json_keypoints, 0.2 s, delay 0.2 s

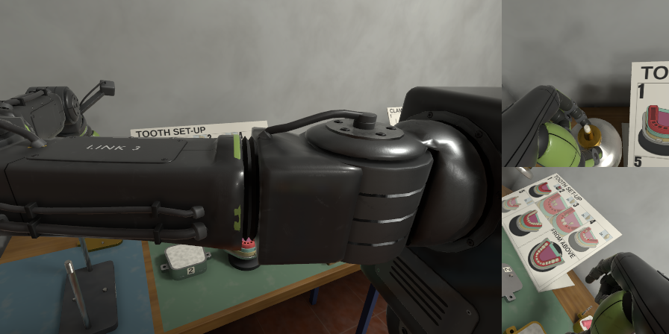R 473 -60 152, 38 33 -86, 56 66 50, 48, tips 15 4 124, 15 90 125, 6 44 75, -10 41 66, -22 40 59. L 543 553 211, 25 -37 -89, -82 -57 0, 15, tips 17 -26 124, 17 -66 126, 7 -45 63, -10 -42 56, -22 -41 51. Base. Camera -128 350 482, 89 -22 -41, -23 -97 4
{"right": {"points": [427.5, -99.0, 256.2, 454.1, -82.2, 135.4, 492.5, -37.1, 169.5], "thumb": [15.4, 3.7, 124.1], "index": [15.1, 90.3, 125.3], "middle": [6.5, 43.6, 74.7], "ring": [-9.9, 40.6, 66.1], "little": [-21.6, 39.5, 59.4]}, "left": {"points": [512.8, 597.7, 317.8, 529.0, 543.1, 210.7, 557.6, 563.0, 210.5], "thumb": [16.7, -25.8, 124.3], "index": [16.8, -66.4, 125.6], "middle": [6.7, -44.9, 62.9], "ring": [-10.5, -42.1, 56.1], "little": [-21.9, -41.3, 51.1]}, "base": [0.0, 0.0, 0.000]}

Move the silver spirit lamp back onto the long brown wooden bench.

{"right": {"points": [427.5, -99.1, 256.1, 454.0, -82.3, 135.3, 492.6, -37.0, 169.6], "thumb": [15.4, 3.4, 124.0], "index": [15.1, 90.5, 125.3], "middle": [6.5, 43.6, 74.8], "ring": [-9.9, 40.6, 66.2], "little": [-21.4, 39.5, 59.4]}, "left": {"points": [536.7, 623.2, 277.0, 572.7, 582.0, 169.7, 585.2, 598.1, 169.6], "thumb": [18.2, -47.2, 118.1], "index": [18.8, -45.2, 117.9], "middle": [6.7, -44.9, 62.8], "ring": [-10.2, -42.0, 56.2], "little": [-21.2, -40.5, 51.7]}, "base": [0.0, -0.1, 0.000]}
